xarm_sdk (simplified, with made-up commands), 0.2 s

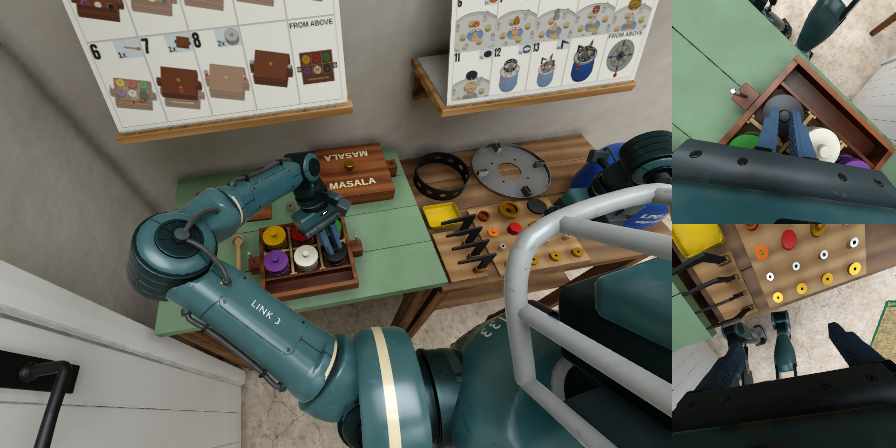R 320 -201 154, 0 0 -100, 0 -100 0, 110. L 372 268 70, -36 -25 -90, -59 80 1, 14. Base. Camera 33 263 686, 54 -1 -84, -6 -100 -3
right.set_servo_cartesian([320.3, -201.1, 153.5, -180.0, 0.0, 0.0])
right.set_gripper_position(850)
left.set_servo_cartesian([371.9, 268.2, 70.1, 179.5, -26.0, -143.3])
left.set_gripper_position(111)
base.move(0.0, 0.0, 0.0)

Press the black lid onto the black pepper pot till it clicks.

right.set_servo_cartesian([320.2, -201.1, 153.5, -180.0, 0.0, 0.0])
left.set_gripper_position(219)
base.move(-0.1, 0.0, 0.0)
